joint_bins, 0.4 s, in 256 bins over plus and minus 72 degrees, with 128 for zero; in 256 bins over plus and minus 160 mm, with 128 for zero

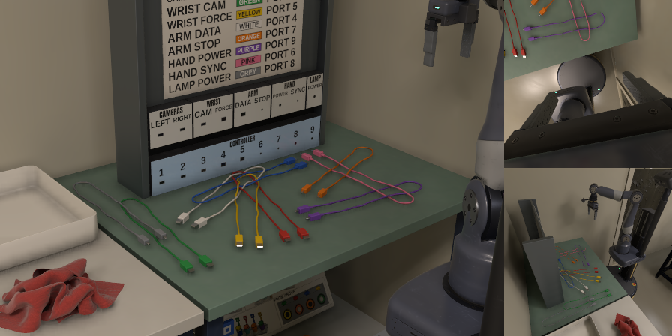R joints 33 6 72 0 101 -33, 351 -186 370, 0 0 -100, 0 -100 0, 110. Torso joints 437. Base. Camera -599 1120 795, 71 -58 -40, -63 -78 2

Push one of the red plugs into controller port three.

133 131 142 136 99 122 142 128 128 128 128
